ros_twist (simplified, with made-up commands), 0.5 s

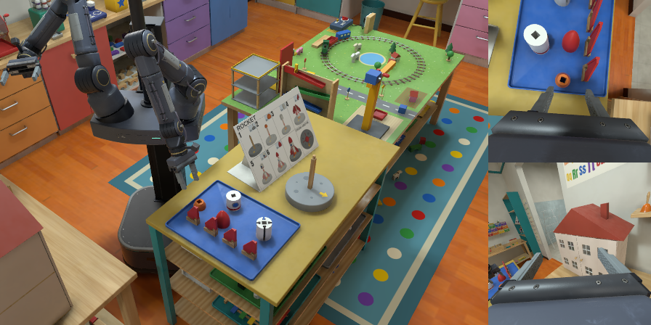R 186 -438 430, 98 18 -7, 17 -98 -10, 110. L 404 230 130, 31 28 -91, 84 -54 11, 62. Base. Camera 1674 497 1328, -76 -3 -65, -5 100 0

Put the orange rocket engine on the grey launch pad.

right_twist: {linear: {x: 0.000, y: -0.001, z: 0.000}, angular: {x: 0.00, y: 0.00, z: 0.00}}
right_gripper: {position: 0.110}
left_twist: {linear: {x: 0.003, y: 0.036, z: -0.092}, angular: {x: 0.55, y: -0.18, z: -0.17}}
left_gripper: {position: 0.062}
cmd_vel: {linear: {x: 0.000, y: 0.000}, angular: {z: 0.000}}
